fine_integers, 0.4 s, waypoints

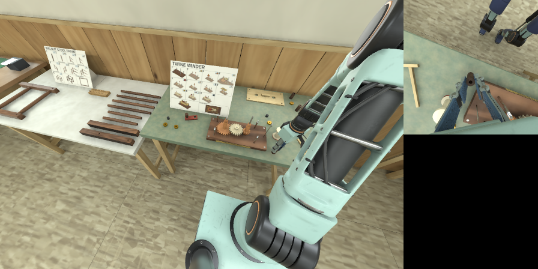R 435 -137 59, 0 0 -100, -63 78 0, 21. Base. Camera -11 155 692, 55 16 -82, 27 -96 0
43537,-13725,5914,-10475,29571,30,2101,0,0,0

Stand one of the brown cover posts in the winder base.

45278,-6919,14636,-3359,31225,-26,36,7,2,0
